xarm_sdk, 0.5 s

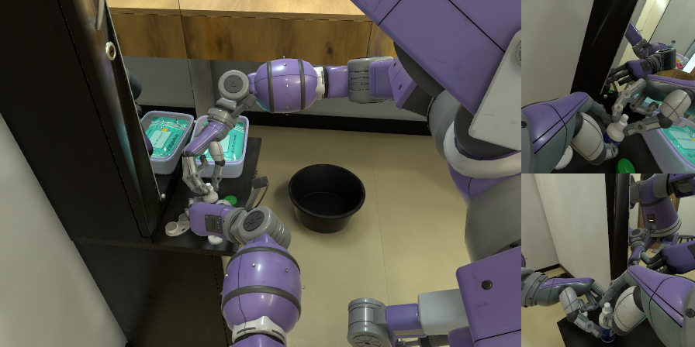R 510 -257 71, -25 57 -78, 84 53 11, 8, tips 8 36 123, 25 57 125, 7 61 126, -10 43 55. L 508 -245 33, 16 -80 -57, -98 -20 0, 23, tips 14 -28 124, 24 -67 126, 5 -66 126, -10 -43 56. Camera 314 318 661, 11 -73 -68, -99 -13 -2
right.set_servo_cartesian([509.6, -257.1, 71.0, 172.1, -37.7, 126.9])
right.set_gripper_position(73)
right.move_thumb(7.8, 35.9, 122.6)
right.move_index(25.4, 57.0, 124.5)
right.move_middle(7.0, 61.5, 126.1)
right.move_ring(-10.3, 42.8, 55.4)
left.set_servo_cartesian([507.6, -245.2, 33.2, -179.9, -54.9, -78.7])
left.set_gripper_position(204)
left.move_thumb(13.6, -28.4, 124.0)
left.move_index(24.1, -67.3, 125.6)
left.move_middle(5.4, -65.6, 125.5)
left.move_ring(-10.0, -43.1, 55.9)

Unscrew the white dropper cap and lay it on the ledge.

right.set_servo_cartesian([511.2, -255.9, 69.1, 172.2, -38.4, 145.9])
right.set_gripper_position(0)
right.move_thumb(18.2, 72.5, 106.3)
right.move_index(19.9, 37.4, 116.7)
right.move_middle(4.5, 36.8, 113.0)
right.move_ring(-10.5, 42.0, 56.1)
left.set_servo_cartesian([506.2, -247.1, 32.5, -179.9, -55.0, -79.1])
left.set_gripper_position(72)
left.move_thumb(16.1, -64.3, 107.9)
left.move_index(21.3, -46.7, 118.0)
left.move_middle(5.3, -45.9, 115.6)
left.move_ring(-10.0, -43.2, 56.0)
